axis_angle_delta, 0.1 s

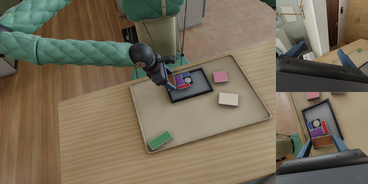R 582 28 59, -3 47 -88, 100 4 -1, 70. L 573 487 368, 97 -25 -7, -26 -90 -36, 110. Camera 1116 -10 831, -54 -11 -84, 6 98 -17

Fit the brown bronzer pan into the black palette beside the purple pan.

right position: -0.2 0.1 -0.3; rotation: 0.01 -0.07 1.00 6.8; gripper: 6.5
left position: 0.0 0.0 0.0; rotation: 0.64 -0.76 -0.08 0.1
